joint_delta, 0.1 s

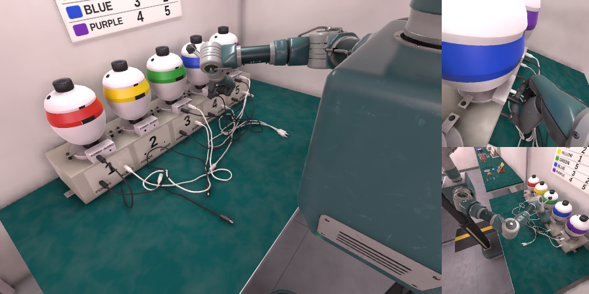R joints 69 51 -77 88 -139 94 -46, 623 -336 111, 32 8 -95, -1 -100 -8, 4, tips 16 34 106, 18 60 108, 6 46 62, -10 43 56, -22 42 51. Torso joints 703. Base. Camera 63 287 538, 51 -59 -62, -77 -64 -3

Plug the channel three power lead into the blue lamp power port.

R514527509549515532501506t500495501i499505499m500498506r500500503l500499501 B500500500
